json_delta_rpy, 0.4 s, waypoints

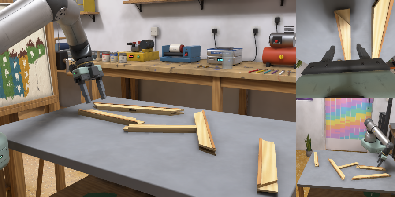R 283 550 74, 31 -18 -93, 51 86 0, 68. Camera 630 -633 340, -12 97 -22, 99 12 -2

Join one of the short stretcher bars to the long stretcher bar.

{"arm": {"position": {"x": 33.3, "y": -26.1, "z": -20.0}}}
